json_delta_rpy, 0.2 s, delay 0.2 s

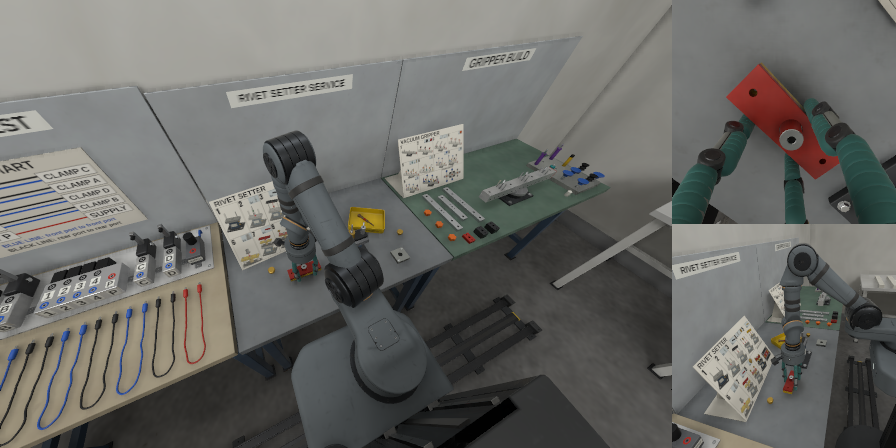R 463 74 32, 1 0 -100, 100 1 1, 60. Camera 13 138 823, 60 -26 -75, -40 -92 0

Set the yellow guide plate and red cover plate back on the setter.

{"arm": {"position": {"x": 0.3, "y": 0.1, "z": 22.7}, "grip": 0.39}}
